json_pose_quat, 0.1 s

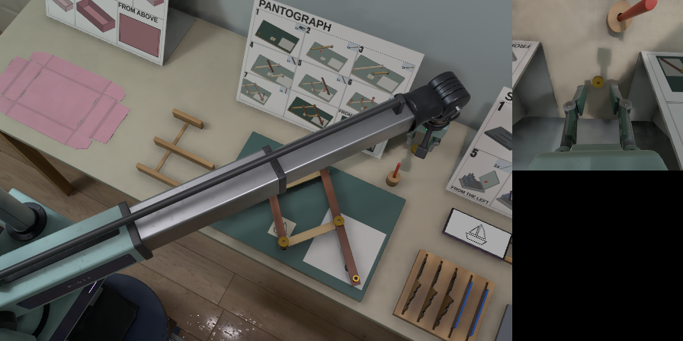R 644 812 59, 0 1 -100, -99 -12 0, 40. Base. Camera 617 131 1239, -23 33 -92, 87 48 -5
{"arm": {"position": [0.644, 0.812, 0.059], "rotation": [0.001, -0.747, 0.665, 0.003], "gripper": 0.040}, "base": [0.000, 0.000, 0.000]}

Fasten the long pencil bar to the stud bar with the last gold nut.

{"arm": {"position": [0.643, 0.814, 0.046]}}
